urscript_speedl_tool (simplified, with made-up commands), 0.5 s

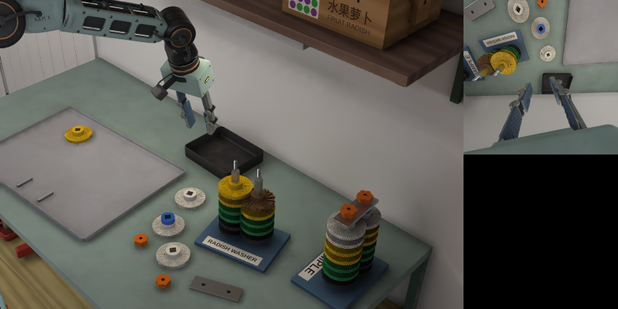R -71 841 1266, 14 96 25, -88 1 48, 45. Base. Camera 1116, 0 59 80, 100 0 0

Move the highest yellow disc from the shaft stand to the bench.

speedl(in_tool([0.059, -0.189, -0.022, 0.04, 0.01, 0.12]), a=5)
rq_move(171)
set_base([0.000, 0.000, 0.000])
